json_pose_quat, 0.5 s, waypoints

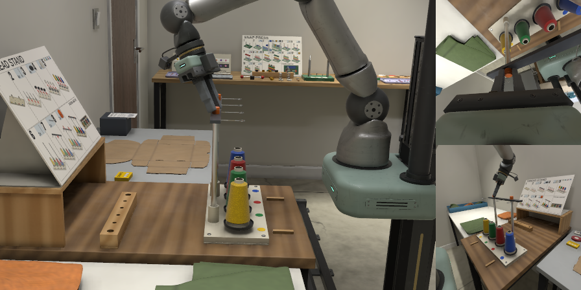R 462 244 1105, -41 23 -88, -49 -87 0, 17. Camera 442 1478 1353, 1 -96 -27, -100 -1 2
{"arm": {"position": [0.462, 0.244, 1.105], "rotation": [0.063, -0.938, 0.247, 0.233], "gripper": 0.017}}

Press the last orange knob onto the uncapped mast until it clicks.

{"arm": {"position": [0.462, 0.244, 1.092], "gripper": 0.009}}
